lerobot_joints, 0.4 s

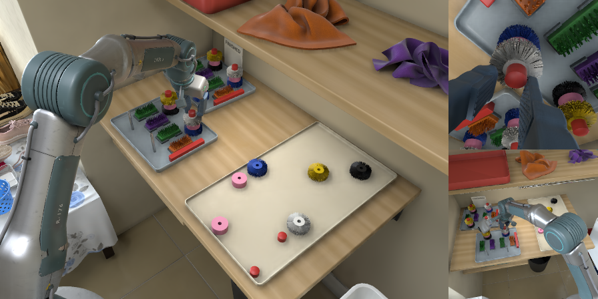R joints -31 35 81 7 46 -5, 625 376 93, 23 23 -95, -54 84 8, 28. Torso joints 25. Base. Camera 155 -412 816, 43 57 -70, 79 -61 -1
{"j1.pos": -30.6, "j2.pos": 35.5, "j3.pos": 80.6, "j4.pos": 6.7, "j5.pos": 45.5, "j6.pos": -5.2, "grip.pos": 31, "t1.pos": 25.4, "forward.pos": 0.0, "left.pos": 0.0, "turn_left.pos": 0.0}

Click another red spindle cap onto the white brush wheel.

{"j1.pos": -30.8, "j2.pos": 34.9, "j3.pos": 79.4, "j4.pos": 6.2, "j5.pos": 47.3, "j6.pos": -4.7, "grip.pos": 31, "t1.pos": 25.5, "forward.pos": -0.1, "left.pos": 0.0, "turn_left.pos": 0.0}
